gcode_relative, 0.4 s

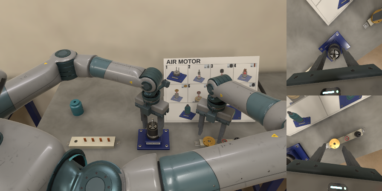R 543 -438 910, 0 0 -100, -27 -96 0, 70. L 499 -205 925, 0 0 -100, -30 -96 0, 66. Base. Camera -98 -412 1654, 71 28 -65, 32 -94 -6

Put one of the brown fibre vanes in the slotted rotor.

T2 G91 G1 X0.4 Y0.1 Z36.4
